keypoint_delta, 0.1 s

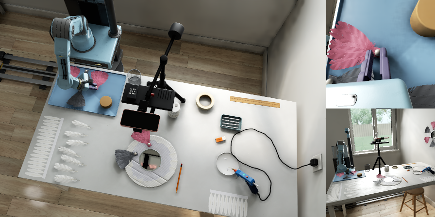R -356 1594 818, 73 67 14, 18 1 -98, 15. Base. Camera 1617, 4 92 40, 100 -4 0

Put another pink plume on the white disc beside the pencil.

R500500500502500492499500508 B500500500
